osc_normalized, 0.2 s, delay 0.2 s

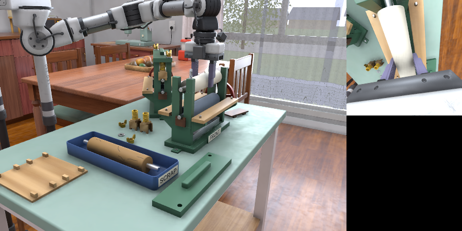R 827 -3 1029, 0 0 -100, 96 -29 0, 44. Base. Camera 965 -887 1229, -24 91 -33, 97 26 1

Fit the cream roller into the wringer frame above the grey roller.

[-0.002, 0.000, -0.024, 0.000, 0.000, 0.000, 0.38, 0.000, 0.000, 0.000]
